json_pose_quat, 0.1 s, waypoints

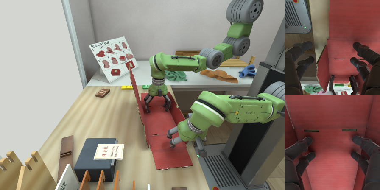R 514 -70 798, 0 0 -100, -100 0 0, 79, tips 18 -48 147, 18 47 147, -18 48 147, -18 -47 147. L 458 174 812, 0 -42 -91, 100 0 0, 80, tips 19 48 147, 18 -48 147, -18 -48 147, -18 48 147. Base. Camera 662 552 1258, -9 -85 -51, -99 12 -1
{"right": {"position": [0.514, -0.070, 0.798], "rotation": [0.000, -0.709, 0.706, 0.000], "gripper": 0.079, "thumb": [0.018, -0.048, 0.147], "index": [0.018, 0.047, 0.147], "middle": [-0.018, 0.048, 0.147], "ring": [-0.018, -0.047, 0.147]}, "left": {"position": [0.458, 0.174, 0.812], "rotation": [0.149, 0.690, 0.692, -0.151], "gripper": 0.080, "thumb": [0.019, 0.048, 0.147], "index": [0.018, -0.048, 0.147], "middle": [-0.018, -0.048, 0.147], "ring": [-0.018, 0.048, 0.147]}, "base": [0.000, 0.000, 0.000]}

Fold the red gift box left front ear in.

{"right": {"position": [0.512, -0.071, 0.786], "rotation": [0.001, -0.707, 0.707, -0.005], "index": [0.018, 0.048, 0.147], "middle": [-0.018, 0.047, 0.147], "ring": [-0.018, -0.054, 0.148]}, "left": {"position": [0.486, 0.163, 0.809], "rotation": [0.145, 0.690, 0.693, -0.147]}}
